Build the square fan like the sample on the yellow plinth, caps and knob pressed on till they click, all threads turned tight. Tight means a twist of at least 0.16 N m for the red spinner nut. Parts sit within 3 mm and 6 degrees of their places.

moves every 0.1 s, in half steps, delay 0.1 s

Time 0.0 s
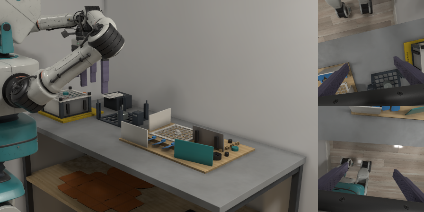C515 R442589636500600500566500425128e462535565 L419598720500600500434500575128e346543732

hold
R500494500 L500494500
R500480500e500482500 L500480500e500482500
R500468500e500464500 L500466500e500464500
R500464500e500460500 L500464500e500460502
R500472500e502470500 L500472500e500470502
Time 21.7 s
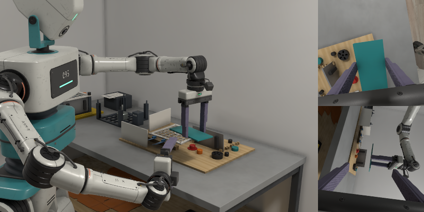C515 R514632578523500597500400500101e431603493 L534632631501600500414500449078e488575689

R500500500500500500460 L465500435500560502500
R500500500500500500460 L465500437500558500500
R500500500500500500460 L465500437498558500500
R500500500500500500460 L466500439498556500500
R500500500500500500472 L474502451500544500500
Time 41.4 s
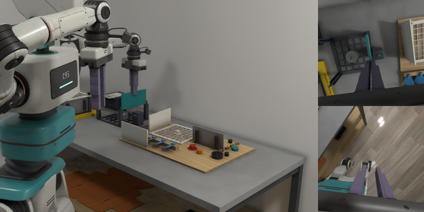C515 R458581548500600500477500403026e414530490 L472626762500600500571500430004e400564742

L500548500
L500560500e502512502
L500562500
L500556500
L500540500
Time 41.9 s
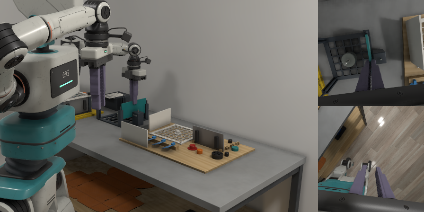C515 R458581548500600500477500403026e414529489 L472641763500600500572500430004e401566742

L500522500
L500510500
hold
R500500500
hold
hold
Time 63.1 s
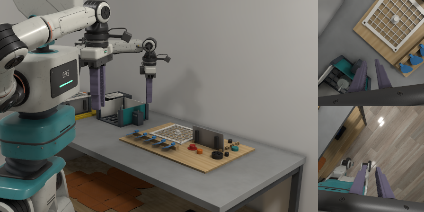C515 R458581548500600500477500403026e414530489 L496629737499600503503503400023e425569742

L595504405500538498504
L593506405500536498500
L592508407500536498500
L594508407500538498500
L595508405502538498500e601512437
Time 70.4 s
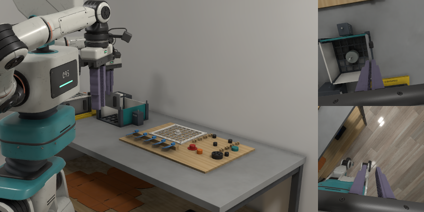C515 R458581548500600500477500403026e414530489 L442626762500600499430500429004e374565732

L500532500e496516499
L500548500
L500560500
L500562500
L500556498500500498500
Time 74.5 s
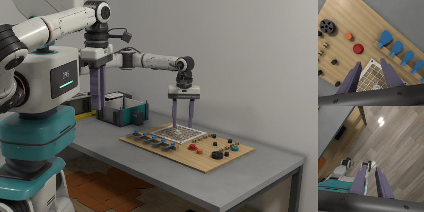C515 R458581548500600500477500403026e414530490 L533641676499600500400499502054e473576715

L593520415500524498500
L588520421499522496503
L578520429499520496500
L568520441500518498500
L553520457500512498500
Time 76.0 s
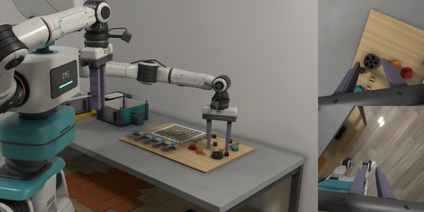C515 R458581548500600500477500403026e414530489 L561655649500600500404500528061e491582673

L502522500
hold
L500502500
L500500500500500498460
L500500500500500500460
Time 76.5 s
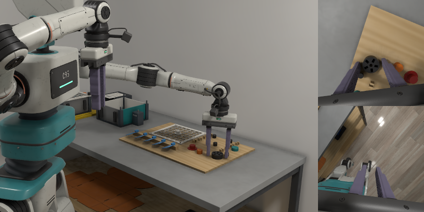C515 R458581548500600500477500403026e414530489 L562659649500600500404500528061e490583673

L500500500500500500460
hold
L500500500500500500460
L500500500500500500490
L500500500500500500490
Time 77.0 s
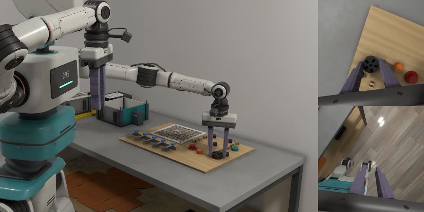C515 R458581548500600500477500403026e414530489 L562659649500600500404500528044e490583673

L500500502500500500490
hold
L500500500
hold
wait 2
L500486500
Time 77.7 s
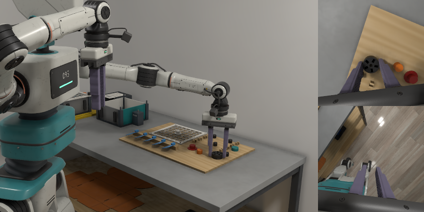C515 R458581548500600500477500403026e414530489 L561659649500600500404500528044e490583673

L500470500
L500454500
L495442503
L479444527500498500500
L458456553500494502500
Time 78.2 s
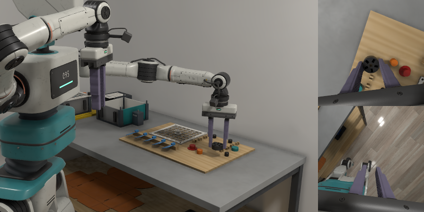C515 R458581548500600500477500403026e414530489 L560647651501600500404501527044e490578681

L437466578500492502500
L424472592500490502500
L419478597500490502500
L417482599499490504500
L417484599499490504500
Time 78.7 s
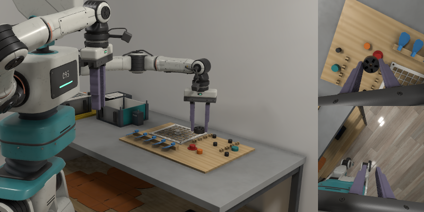C515 R458581548500600500477500403026e414530489 L540639676501600500402501519044e475576713

L417486599500490502500
L417488599500490502500
L417488599500490502500
L419488599500490502500
L419490599500490502500
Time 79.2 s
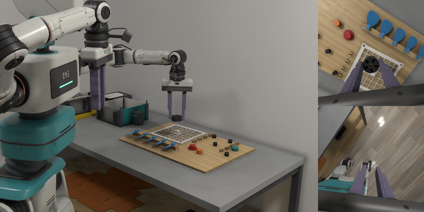C515 R458581548500600500477500403026e414530489 L518635703501600500400501509044e449573735

L419490599500490502500
L419490599502490502500
L419492597502490502500
L419494597500490502500
L419494597500490502500e407492509
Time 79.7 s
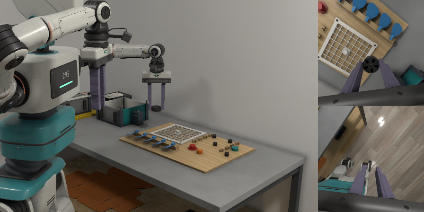C515 R458581548500600500477500403026e414530489 L496633730500600500400500500044e421569743

L421494599502490502500e412498502
L421494599502490500500e419498497
L419496599500490500500
L419498597500490502500
L421500597502490502500
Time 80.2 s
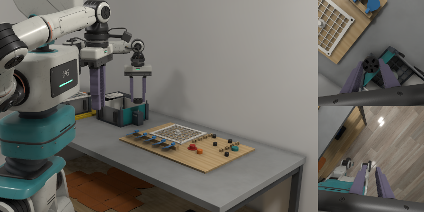C515 R458581548500600500477500403026e414529489 L473632757500600499400500490044e400568742

L423502596502490500500e455500490
L429504587502492500500e467504492
L448508564502494500500
L468510539502496500500
L487506518
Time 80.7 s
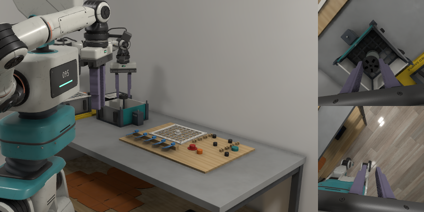C515 R458581548500600500477500403026e414529489 L457633777500600500401500484044e392568740

hold
L500500500
hold
L500502500
L502514500
L502526498
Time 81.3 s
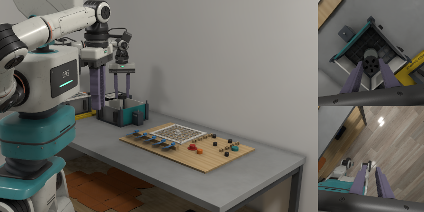C515 R458581548500600500477500403026e414530489 L456634778500600500401500483044e392568740

L502534498
L500534500
L500526500
L500516500
hold
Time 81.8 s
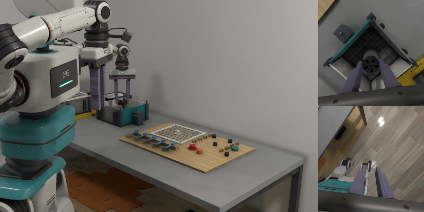C515 R458581548500600500477500403026e414530489 L457642778500600500401500484044e392569740

L500502500
hold
hold
hold
L500510500
L500524500
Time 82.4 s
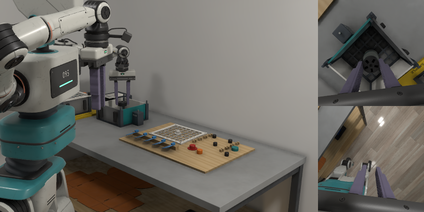C515 R458581548500600500477500403026e414530489 L457644777500600500401500483044e392569740

L500536500e506514503
L500540500
L500530500
L500518500
hold
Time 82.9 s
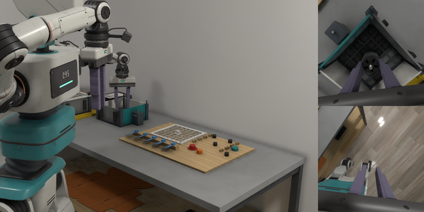C515 R458581548500600500477500403026e414530489 L457652778500600500401500483044e393571740

hold
hold
L500502500500500500511
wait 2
L502502500
L502494500
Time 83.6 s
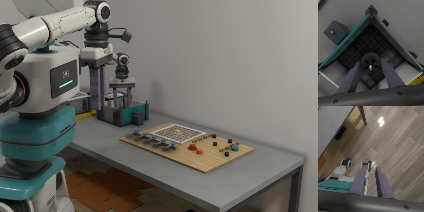C515 R458581548500600500477500403026e414530489 L457652778500600500401500483055e393572740

L500480500
L498460500
L500436500e498490500
L501424496498500500500e498492500
L502428488498504502500
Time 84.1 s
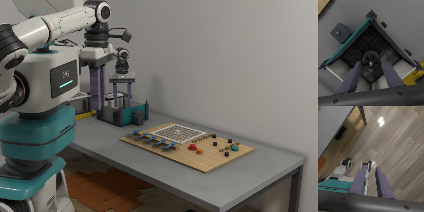C515 R458581548500600500477500403026e414530489 L457641777500600500401500484055e392569740

L511444463494514501494
L525464427486528499500
L535480399480540500488e513508504
L538492383477546502500e523510506
L537502377477546502494e529508507
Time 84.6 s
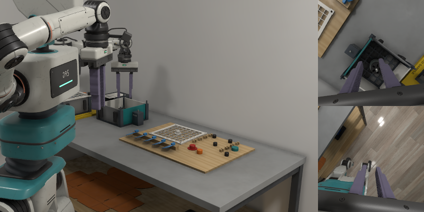C515 R458581548500600500477500403026e414529489 L463630760499599489400500508043e394569741

L535508376479546504500e543508510
L536512379479548506494e559504511
L534518380478548510500e571504511
L533524384480546511494e580508509
L532528390480544511500
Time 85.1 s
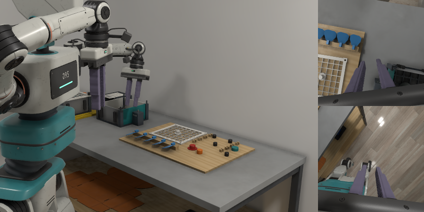C515 R458581548500600500477500403026e414530489 L472633726483595473414499551025e411571743

L524534411484534509500
L514542444491522506500
L507544473495510503500
L502542490
L500532500
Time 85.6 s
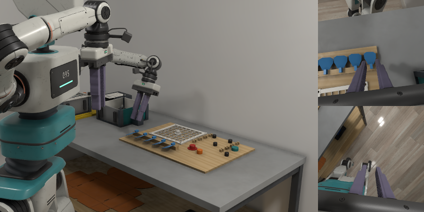C515 R458581548500600500477500403026e414530489 L477644709470590470428499570025e424571743

L502514502500500498500
hold
hold
L500500500
L500508500
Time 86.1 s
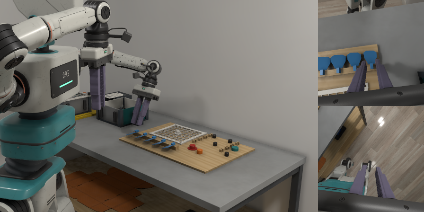C515 R458581548500600500477500403026e414530489 L477647709470591470428500570025e424571743

L500524500500502500500
L500534500
L500532500
L498520500
L498508500
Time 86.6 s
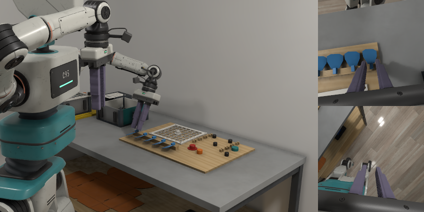C515 R458581548500600500477500403026e414530489 L477653709470590470429500570025e426571742

L500502500
hold
L500500500500500500474
hold
hold
hold
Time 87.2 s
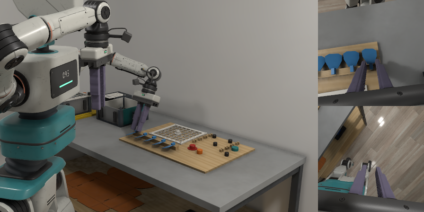C515 R458581548500600500477500403026e414530489 L477654709470591470429500570009e426571742

hold
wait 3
L500484500
L502464500
L500434500
L500408500
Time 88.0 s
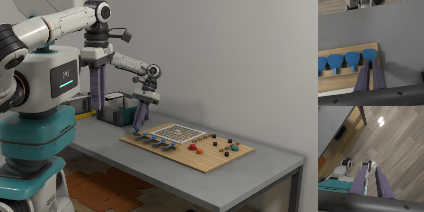C515 R458581548500600500477500403026e414530489 L477648709470591470429500570009e424571743

L500400502
L499408508498494502500e491504502
L493432539498472502500e467506504
L486454575500450502500e444504504
L482472600500432502500e429498499
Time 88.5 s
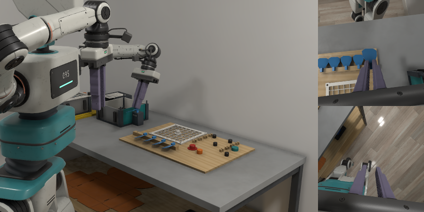C515 R458581548500600500477500403026e414530489 L476625715475591466419500559009e416571743

L481486616500422500500e425486497
L479496624502418500500
L481502627502416500500
L481508629502416500500
L481512629502418500500
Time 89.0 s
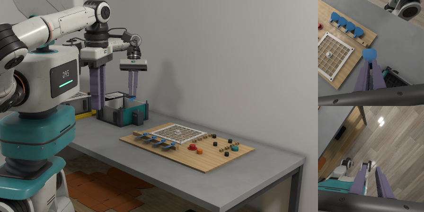C515 R458581548500600500477500403026e414530489 L471623748506590457401500487009e400568742

L481518625502422500500
L483522615502428500500e486510497
L486524585502446500500
L493524552502468500500
L498516522504486503500
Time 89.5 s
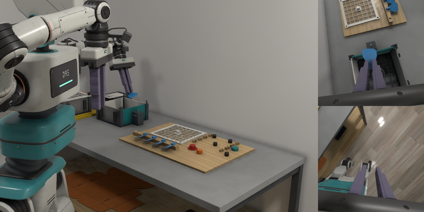C515 R458581548500600500477500403026e414529489 L466628776530590468427500431009e396570741

hold
L502500500
hold
hold
L494510491498500500500
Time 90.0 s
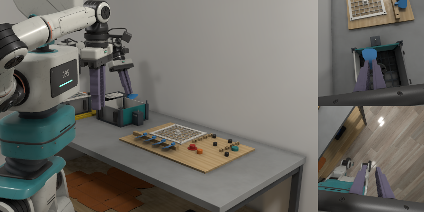C515 R458581548500600500477500403026e414529489 L466629778530591471430500429009e396570741

L487524483
L482540478498500498500
L478550478496500499500
L484546485
L495538493
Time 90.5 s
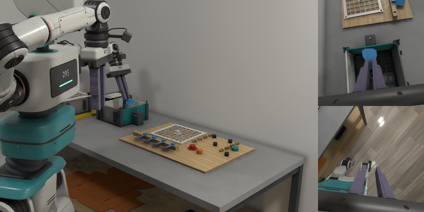C515 R458581548500600500477500403026e414529489 L462639773530590469430499428009e390573739

L498526498
L500516500
L500508502
hold
L500500500
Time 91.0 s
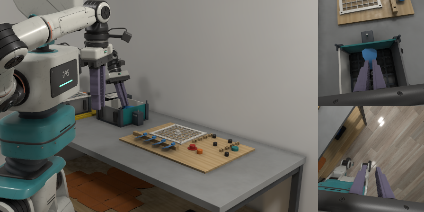C515 R458581548500600500477500403026e414529489 L461644773530590468430498429009e390574740

hold
hold
L500506500
L500512500
L500514500
L500512500
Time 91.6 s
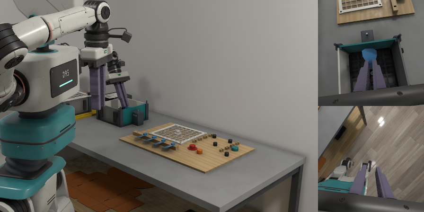C515 R458581548500600500477500403026e414529489 L461645773530590468430498429009e391574740

L500508500
hold
hold
L500502500500500500510
L500502500500500500506
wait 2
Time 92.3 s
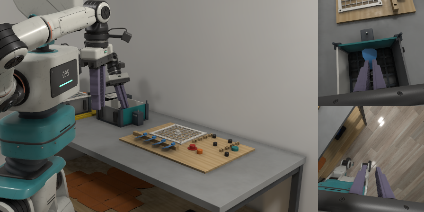C515 R458581548500600500477500403026e414529489 L461647773530590468430499429016e391575740

L502498500
L502486500
L500472500
L498448500e491490496
L501430496502498500500
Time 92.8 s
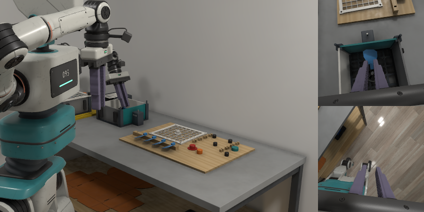C515 R458581548500600500477500403026e414530489 L461642773530590468430499429015e390573739

L508438481505488505500
L517456460508474512503
L528478436512458521500
L534492417515444527504e486452489
L535502407515438531500
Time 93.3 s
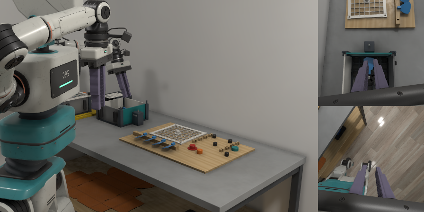C515 R458581548500600500477500403026e414530489 L466630762525596484450498414015e384562736

L536510403510436532505
L535516397506434534500
L536518393501432537500e609494526
L535520388497430538500e628524525
L538524383491430537503e629546518
